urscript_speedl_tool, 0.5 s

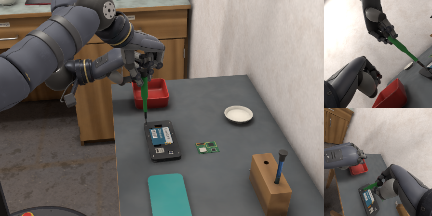R -43 469 822, 10 100 -1, 69 -6 72, 3, tips 15 34 124, 16 59 125, 6 45 63, -10 43 56, -22 42 50. L -41 526 937, 85 49 19, -51 86 6, 0, tips 21 -44 80, 18 -48 125, 6 -43 74, -10 -40 67, -22 -39 60. Base. Camera 1489, 0 56 83, 100 1 0

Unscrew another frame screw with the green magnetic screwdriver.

speedl(in_tool([-0.001, 0.002, 0.000, -0.07, 0.05, -1.06]), a=5) # right
rq_move(255) # right
set_thumb([0.000, 0.000, 0.000]) # right
set_index([0.000, 0.000, 0.000]) # right
set_middle([0.000, 0.000, 0.000]) # right
set_ring([0.000, 0.000, 0.000]) # right
set_little([0.000, 0.000, 0.000]) # right
speedl(in_tool([0.000, 0.000, 0.000, 0.00, 0.00, 0.00]), a=5) # left
rq_move(255) # left
set_thumb([0.000, 0.000, 0.000]) # left
set_index([0.000, 0.000, 0.000]) # left
set_middle([0.000, 0.000, 0.000]) # left
set_ring([0.000, 0.000, 0.000]) # left
set_little([0.000, 0.000, 0.000]) # left
set_base([0.000, 0.000, 0.000])
